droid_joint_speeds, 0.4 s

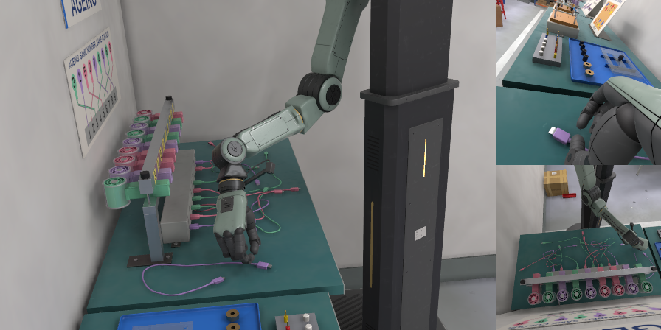R joints -98 18 65 36 -61 -36, -134 530 23, -24 -19 -95, -62 78 0, 4, tips 22 40 129, 24 73 131, 8 53 89, -13 48 80. Torso joints 779. Base. Camera -1086 1090 713, 80 -47 -38, -53 -84 -7

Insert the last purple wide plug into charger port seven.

[-0.02, -0.04, -0.10, -0.01, 0.22, 0.08, 0.97, 0.000, 0.000, 0.000, 0.000, 0.000, 0.000, 0.000, 0.000, 0.000, 0.000, 0.000, 0.000, 0.000, 0.000, 0.000, 0.000]
